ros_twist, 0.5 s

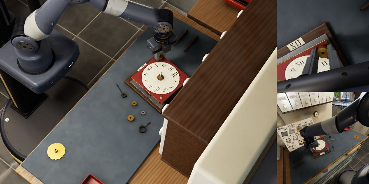R 507 290 85, 0 0 -100, 36 93 0, 22. Base. Camera 991 -560 1478, -28 41 -87, 81 59 1

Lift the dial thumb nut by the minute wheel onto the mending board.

twist: {linear: {x: -0.020, y: -0.060, z: 0.060}, angular: {x: 0.01, y: 0.00, z: -0.32}}
gripper: {position: 0.017}
cmd_vel: {linear: {x: 0.000, y: 0.000}, angular: {z: 0.000}}
